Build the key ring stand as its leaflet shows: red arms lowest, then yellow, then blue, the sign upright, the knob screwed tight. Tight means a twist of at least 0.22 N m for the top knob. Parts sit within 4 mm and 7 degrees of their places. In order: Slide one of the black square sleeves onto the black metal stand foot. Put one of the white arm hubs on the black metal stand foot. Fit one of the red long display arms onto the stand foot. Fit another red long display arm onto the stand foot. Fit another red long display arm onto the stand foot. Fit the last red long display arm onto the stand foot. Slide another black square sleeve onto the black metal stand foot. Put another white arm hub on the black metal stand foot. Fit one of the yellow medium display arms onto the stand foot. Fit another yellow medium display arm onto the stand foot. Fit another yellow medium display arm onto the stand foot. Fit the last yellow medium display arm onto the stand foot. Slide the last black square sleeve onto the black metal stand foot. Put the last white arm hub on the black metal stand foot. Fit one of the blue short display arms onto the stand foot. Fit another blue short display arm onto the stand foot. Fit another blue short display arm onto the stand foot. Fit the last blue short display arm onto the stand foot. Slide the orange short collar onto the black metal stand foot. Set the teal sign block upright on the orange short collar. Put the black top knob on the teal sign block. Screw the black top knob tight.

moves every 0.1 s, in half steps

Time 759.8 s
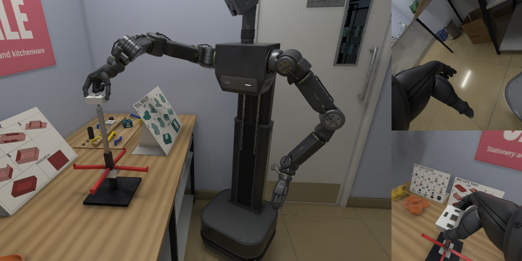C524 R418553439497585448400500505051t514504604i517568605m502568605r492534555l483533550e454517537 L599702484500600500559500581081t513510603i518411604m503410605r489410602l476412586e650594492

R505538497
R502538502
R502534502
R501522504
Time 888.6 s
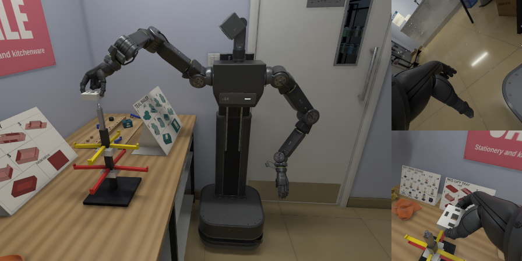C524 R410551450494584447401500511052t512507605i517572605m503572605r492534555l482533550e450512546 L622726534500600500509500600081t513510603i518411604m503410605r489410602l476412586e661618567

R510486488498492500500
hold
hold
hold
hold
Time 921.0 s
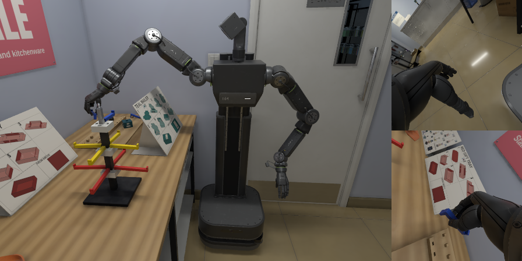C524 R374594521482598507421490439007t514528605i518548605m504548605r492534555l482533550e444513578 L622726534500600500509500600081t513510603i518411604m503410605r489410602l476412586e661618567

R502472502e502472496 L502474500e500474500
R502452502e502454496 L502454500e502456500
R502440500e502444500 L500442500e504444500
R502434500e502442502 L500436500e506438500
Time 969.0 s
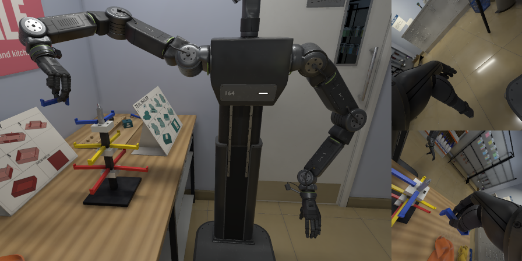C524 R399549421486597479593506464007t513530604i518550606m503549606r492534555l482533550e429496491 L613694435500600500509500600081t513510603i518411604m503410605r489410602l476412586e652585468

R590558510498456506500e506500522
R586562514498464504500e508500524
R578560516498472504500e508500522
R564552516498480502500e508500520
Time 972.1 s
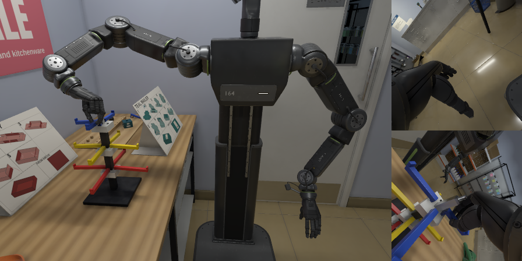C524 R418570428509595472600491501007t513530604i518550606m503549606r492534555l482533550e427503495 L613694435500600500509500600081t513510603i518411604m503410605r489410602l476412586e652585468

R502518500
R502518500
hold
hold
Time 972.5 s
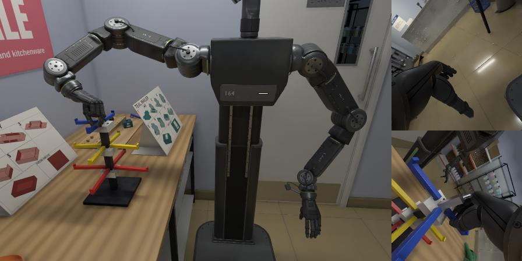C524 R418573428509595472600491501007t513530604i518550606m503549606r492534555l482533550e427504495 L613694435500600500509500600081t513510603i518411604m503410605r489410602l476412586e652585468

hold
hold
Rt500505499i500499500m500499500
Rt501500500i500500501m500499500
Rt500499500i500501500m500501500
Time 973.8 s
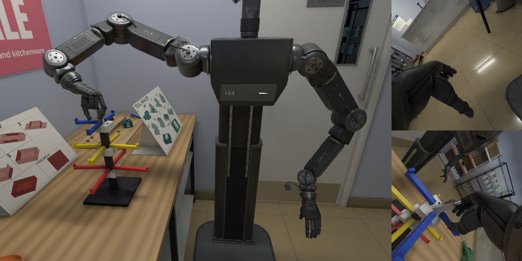C524 R417566430507595470600493499023t513522605i519557605m504557605r492534555l482533550e429500496 L613694435500600500509500600081t513510603i518411604m503410605r489410602l476412586e652585468

R498450510492522516500
R496440504490530522500e540470554
R492432498488534526500e540482562
R486428496492534530500e536492558
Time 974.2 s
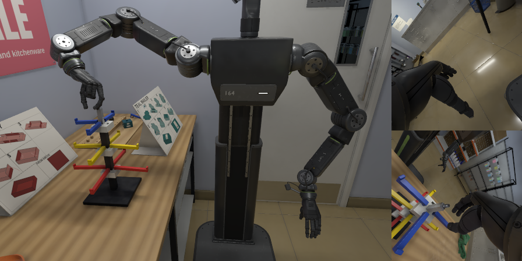C524 R415556431490593466598505483023t513521605i520557606m505557605r492534555l482533550e435495504 L613694435500600500509500600081t513510603i518411604m503410605r489410602l476412586e652585468

R480430498498530532500e530492544
R474444506506522530500e522492528
R470460520512514528500
R464480544522504524500
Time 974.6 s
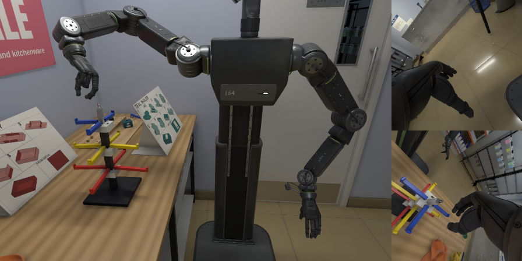C524 R410548433471591472594521472023t513521605i520557606m505557605r492534555l482533550e439493510 L613694435500600500509500600081t513510603i518411604m503410605r489410602l476412586e652585468

R460500568530496520500
R460518592536486516500e520468496
R460534612540480512500e520470496
R462544624540474508500e518474498
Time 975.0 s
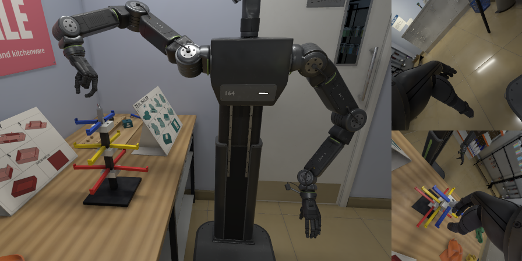C524 R404551448464592487593534484023t513521605i520557606m505557605r492534555l482533550e442489510 L613694435500600500509500600081t513510603i518411604m503410605r489410602l476412586e652585468

R464550630540472506500e518468490
R468556632540470504500e516460478
R470558632540468502500e512462470
R472560632540466502500e504472472
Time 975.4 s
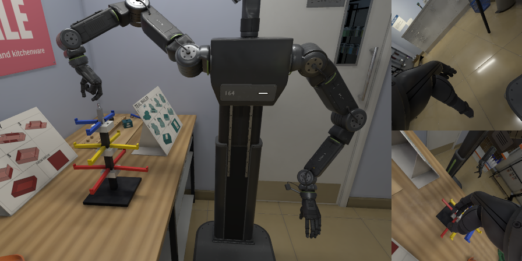C524 R398560469464593500593536507023t513521605i520557606m505557605r492534555l482533550e445484508 L613694435500600500509500600081t513510603i518411604m503410605r489410602l476412586e652585468

R472560630540464500500e498482474
R472562630538462500500e492494478
R474562628538462500500e486502482
R474562626536460500500e484510486
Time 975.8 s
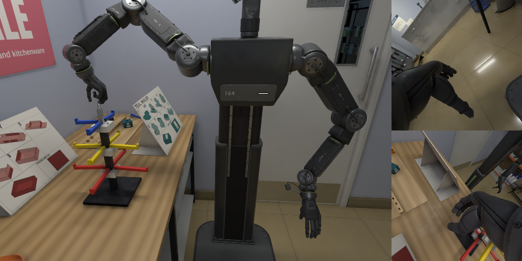C524 R394570490462592511589532533023t513521605i520557606m505557605r492534555l482533550e444483505 L613694435500600500509500600081t513510603i518411604m503410605r489410602l476412586e652585468

R476562620536460500500
R476562616536460500500
R476560610534458498500
R478558604534458498500
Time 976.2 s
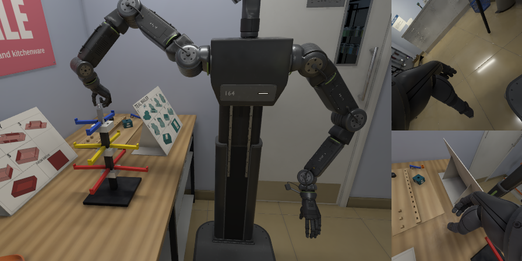C524 R390580508460589519579524556023t513521605i520557606m505557605r492534555l482533550e441485503 L613694435500600500509500600081t513510603i518411604m503410605r489410602l476412586e652585468

R478556600532458498500
R478554594532456500500
R478554588532456500500
R478552582532456498500
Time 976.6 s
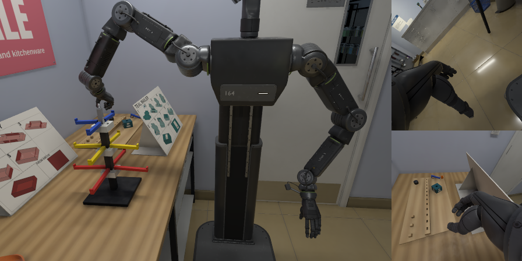C524 R386589524455586524564512576023t513521605i520557606m505557605r492534555l482533550e436490500 L613694435500600500509500600081t513510603i518411604m503410605r489410602l476412586e652585468

R478550576530456498500
R478546568528456498500
R480544562528458498500
R482538550524460498500
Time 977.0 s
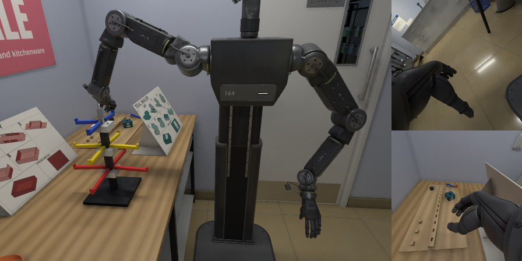C524 R382596535450583526544498590023t513521605i520557606m505557605r492534555l482533550e431496496 L613694435500600500509500600081t513510603i518411604m503410605r489410602l476412586e652585468

R486532540522464498500
R488526530518470498500
R492520522514476500500
R494512514
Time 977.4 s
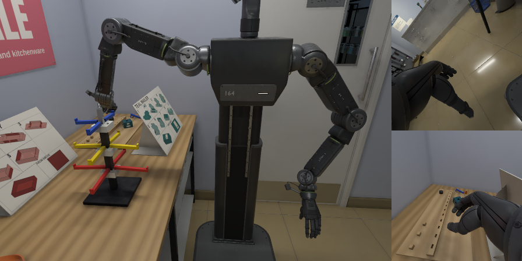C524 R380600539447581525529489595023t513521605i520557606m505557605r492534555l482533550e427502493 L613694435500600500509500600081t513510603i518411604m503410605r489410602l476412586e652585468

R498506506504492500500
hold
hold
hold
hold
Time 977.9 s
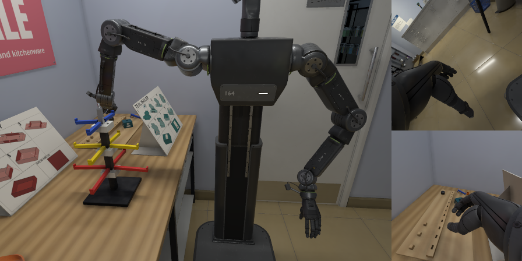C524 R379601540446581525527488596023t513521605i520557606m505557605r492534555l482533550e426503493 L613694435500600500509500600081t513510603i518411604m503410605r489410602l476412586e652585468

B496500500
B488500500
B479500500
B471500500
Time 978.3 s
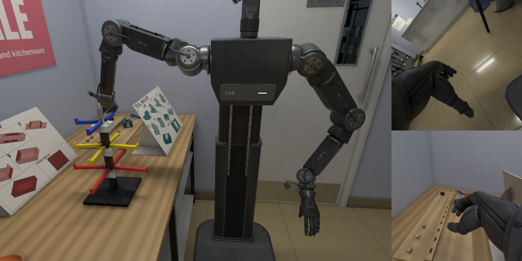C524 R380601544446580525527488596023t513521605i520557606m505557605r492534555l482533550e427503497 L613694439500600501509499600081t513510603i518411604m503410605r489410602l476412586e652585473

B464500500
B457499501
B451499501
B446500500
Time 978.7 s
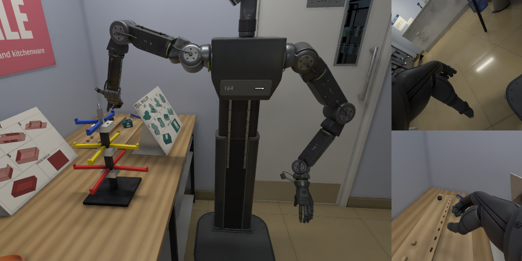C524 R381601562446581525527488596023t513521605i520557606m505557605r492534555l482533550e428503515 L615694458500600500509500600081t513510603i518411604m503410605r489410602l476412586e654585491

R502500504 B442500500
B439499501
B436499501
B435500500
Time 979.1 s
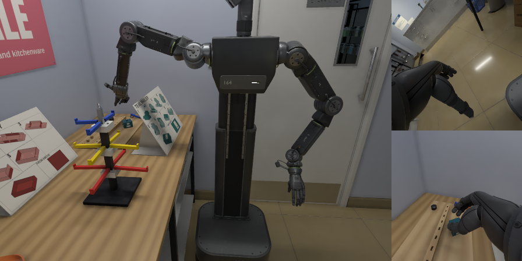C524 R383601589446581525526488596023t513521605i520557606m505557605r492534555l482533550e430503542 L617694485500600500509500600081t513510603i518411604m503410605r489410602l476412586e656585518

B436500500
B437500501
B439499501
B443499500
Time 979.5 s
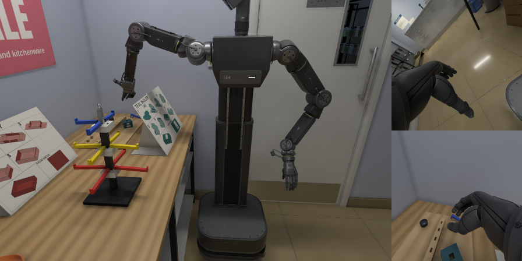C524 R386601617446581525526488596023t513521605i520557606m505557605r492534555l482533550e433503570 L619694513500600500508500600081t513510603i518411604m503410605r489410602l476412586e659585546

B448500500
B453500501
B459499501
B467500500
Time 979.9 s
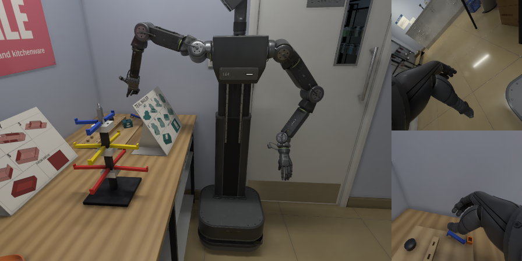C524 R387601638446581524526489596023t513521605i520557606m505557605r492534555l482533550e434503590 L621693534500600500508500600081t513510603i518411604m503410605r489410602l476412586e660585567

B474500500
B482500500
B491500500
hold
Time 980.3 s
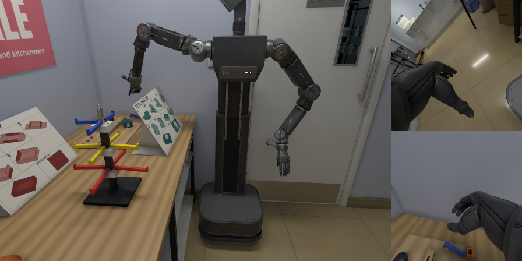C524 R388601647446581524526489596023t513521605i520557606m505557605r492534555l482533550e435503599 L622693543500600500508500600081t513510603i518411604m503410605r489410602l476412586e661585575

hold
hold
hold
hold
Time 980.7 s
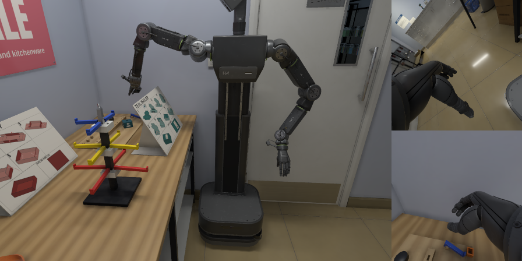C524 R388601646446581525526488596023t513521605i520557606m505557605r492534555l482533550e435503599 L622694542500600500508500600081t513510603i518411604m503410605r489410602l476412586e661585575

R504494500506502500500
R506492494512506498500
R508500488518508496500
R510514484520508496500
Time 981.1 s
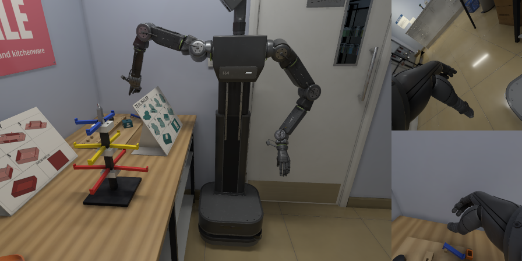C524 R388600646447580530528483594023t513521605i520557606m505557605r492534555l482533550e434504598 L622694542500600500508500600081t513510603i518411604m503410605r489410602l476412586e661585575

R512542480518508496500
R514568480514506498500
R508588490506504500500
R502598504498500502500
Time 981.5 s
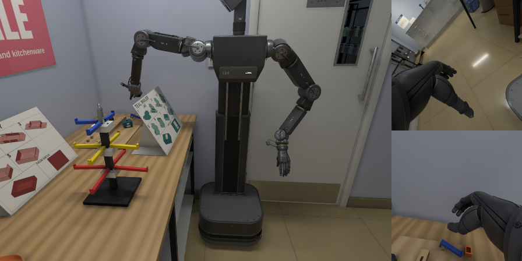C524 R390609643450578538531475592023t513521605i520557606m505557605r492534555l482533550e431514593 L622694542500600500508500600081t513510603i518411604m503410605r489410602l476412586e661585575

R498592522488496502500
R496578534482492504500
R498556538480492504500
R502538534482492504500
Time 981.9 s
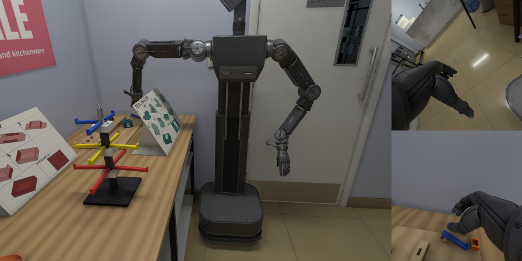C524 R389623647447579531529483594023t513521605i520557606m505557605r492534555l482533550e429527589 L622694542500600500508500600081t513510603i518411604m503410605r489410602l476412586e661585575

R504520524
hold
hold
R502498502498500500500
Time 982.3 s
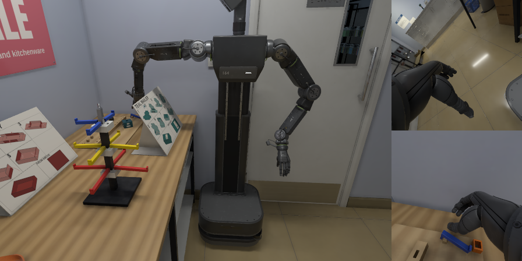C524 R389626650446580525527488596023t513521605i520557606m505557605r492534555l482533550e428530588 L622694542500600500508500600081t513510603i518411604m503410605r489410602l476412586e661585575

R502498500
hold
hold
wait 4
Re498504490 Le500500500
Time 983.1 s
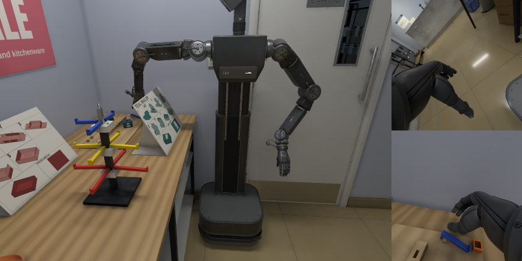C524 R389626650446580525527489596023t513521605i520557606m505557605r492534555l482533550e428530588 L622694542500600500508500600081t513510603i518411604m503410605r489410602l476412586e661585575

hold
hold
Re500506488
hold
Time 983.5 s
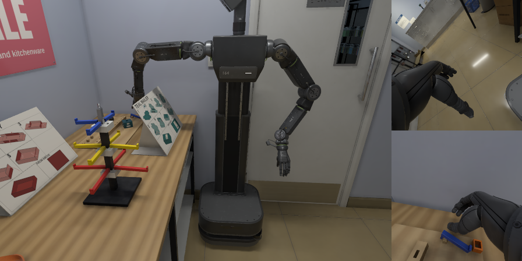C524 R389626650446580525527489596023t513521605i520557606m505557605r492534555l482533550e428530587 L622694542500600500508500600081t513510603i518411604m503410605r489410602l476412586e661585575

hold
hold
Re500504490 Le498500500
hold
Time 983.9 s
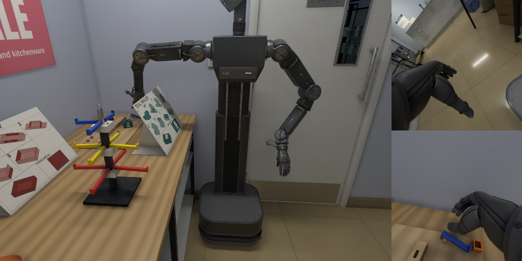C524 R389626650446580525527489596023t513521605i520557606m505557605r492534555l482533550e428531586 L622694542500600500508500600081t513510603i518411604m503410605r489410602l476412586e661586575

hold
Re500506488 Le500498500
hold
R502502498498502496500
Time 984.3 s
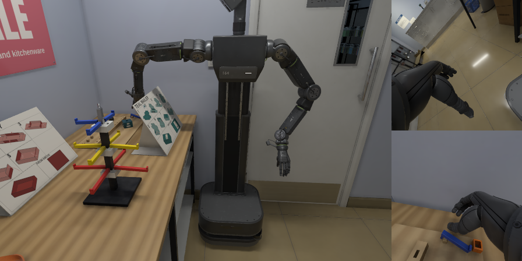C524 R389626650446580525527488596023t513521605i520557606m505557605r492534555l482533550e428532584 L622694542500600500508500600081t513510603i518411604m503410605r489410602l476412586e661585575

R504510494492502492500
R506518488488504488500
R506524486484506484500
R506528484482506482500
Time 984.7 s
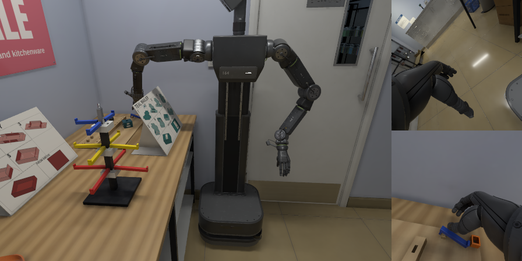C524 R390629649451585522529492595023t513521605i520557606m505557605r492534555l482533550e428532584 L622694542500600500508500600081t513510603i518411604m503410605r489410602l476412586e661585575

R504530484480506482500
R504530486484504486500
R504530488488502490500
R506532490492502494500
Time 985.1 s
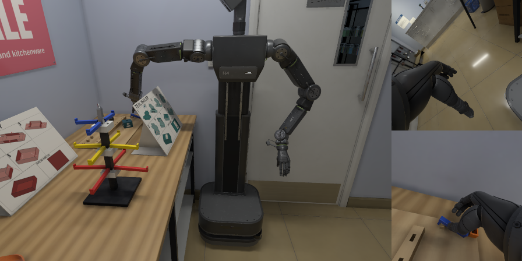C524 R390634646459590515531498595023t513521605i520557606m505557605r492534555l482533550e428534586 L622694542500600500508500600081t513510603i518411604m503410605r489410602l476412586e661585575

R508532492494500496500
R504534494496500498500e504520522
R502532498e506518534
R500522500
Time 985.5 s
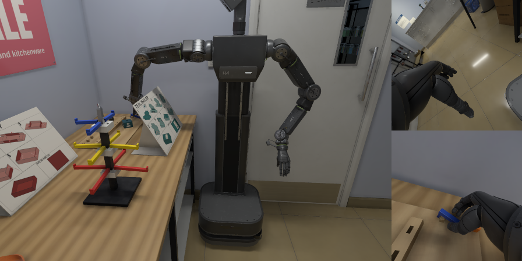C524 R391640645461591513531500595023t513521605i520557606m505557605r492534555l482533550e429537589 L622694542500600500508500600081t513510603i518411604m503410605r489410602l476412586e661585575

hold
hold
hold
hold
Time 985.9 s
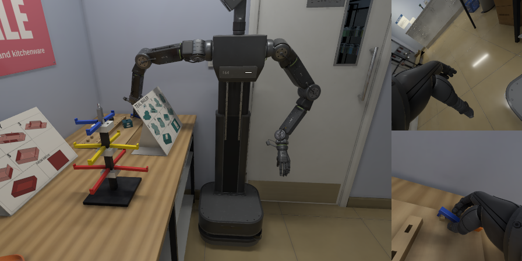C524 R391641645461591513531500595023t513521605i520557606m505557605r492534555l482533550e430538592 L622694542500600500508500600081t513510603i518411604m503410605r489410602l476412586e661585575

hold
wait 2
Rt500508500i498493500m498491500
hold
Ri499492500m499492500
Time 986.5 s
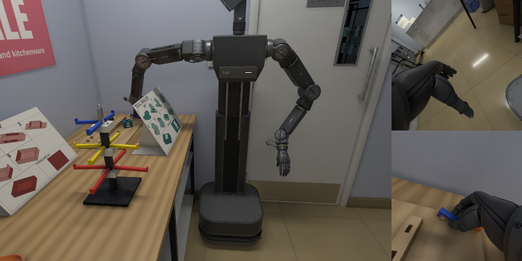C524 R391641645461591513531500595011t513527605i518551606m503550605r492534555l482533550e430538592 L622694542500600500508500600081t513510603i518411604m503410605r489410602l476412586e661585575

hold
Rt500504499i500496499m500496499
Rt500506498i499495498m500495499
Rt501508498i499493498m500494499
